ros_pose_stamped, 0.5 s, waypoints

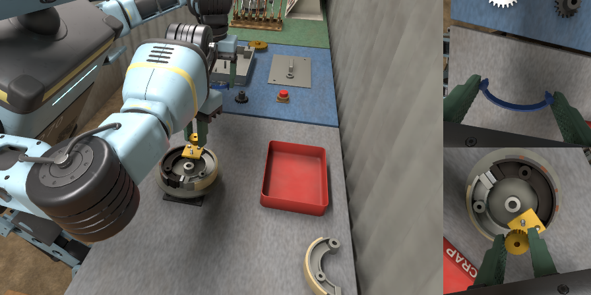R 446 -15 117, 1 -1 -100, -92 38 -1, 27. L 435 215 131, 0 0 -100, 100 -1 0, 86. Base. Camera 607 -519 548, -15 74 -66, 98 21 1
right_pose: {position: {x: 0.4462, y: -0.0146, z: 0.1170}, orientation: {x: 0.556, y: -0.831, z: 0.007, w: 0.001}}
right_gripper: {position: 0.0266}
left_pose: {position: {x: 0.4355, y: 0.2149, z: 0.1312}, orientation: {x: -0.709, y: -0.705, z: 0.000, w: 0.001}}
left_gripper: {position: 0.0862}
base: {forward: 0.0000, left: 0.0000, turn_left: 0.000}

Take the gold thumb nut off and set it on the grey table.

right_pose: {position: {x: 0.5368, y: -0.0044, z: 0.0896}, orientation: {x: 0.258, y: -0.966, z: 0.007, w: -0.001}}
right_gripper: {position: 0.0209}
left_pose: {position: {x: 0.4357, y: 0.2147, z: 0.1312}, orientation: {x: -0.709, y: -0.705, z: 0.000, w: 0.001}}
left_gripper: {position: 0.0803}
